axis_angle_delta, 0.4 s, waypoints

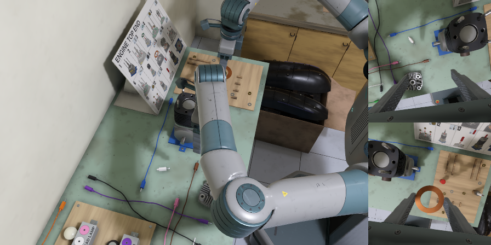R 580 -127 1032, 6 1 -100, 6 -100 0, 74. L 573 153 1025, 1 0 -100, -9 -100 0, 112. Base. Camera 466 737 1924, 16 -55 -82, -96 -29 0

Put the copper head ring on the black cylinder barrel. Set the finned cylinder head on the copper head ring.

right position: 6.3 12.8 4.2; rotation: -0.06 0.74 -0.67 4.1; gripper: 6.4
left position: -6.0 8.7 -11.9; rotation: 0.01 0.06 -1.00 4.5
base: 0.0 0.0 0.0
